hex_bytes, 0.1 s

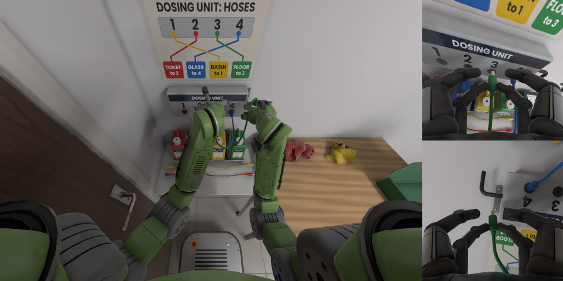R 193 387 485, 9 37 93, -98 17 2, 37, tips 18 -27 131, 18 27 131, -18 15 144, -18 -14 144. L 9 392 484, 7 49 87, 97 -23 5, 37, tips 18 27 131, 18 -26 131, -18 -14 144, -18 14 144. Base. Head 0 52. Camera 841, 0 79 62, 100 0 0

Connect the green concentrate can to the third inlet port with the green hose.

8A782A8277C185C8CBB498008008008008008008008008008008008007E182881B7FC80788FB5E800800800800800800800800800800800800800800800800800
